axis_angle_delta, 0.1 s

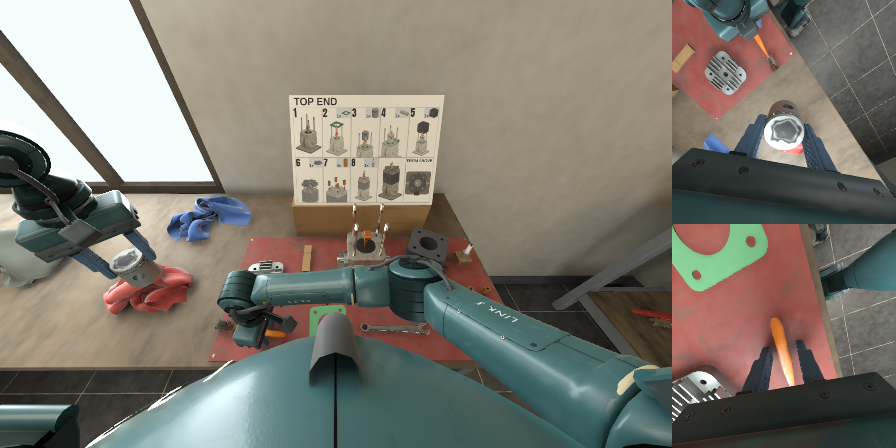R 301 170 12, 0 0 -100, -99 13 0, 34. L 336 362 262, 1 -1 -100, -63 78 -1, 49. Base. Head 0 46. Camera 110 0 591, 70 0 -72, 0 -100 0

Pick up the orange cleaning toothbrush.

right position: 0.0 0.0 -0.2; rotation: 0.00 0.00 -1.00 0.5; gripper: 0.0
left position: 0.0 0.0 0.0; gripper: 3.8
base: 0.0 0.0 0.0
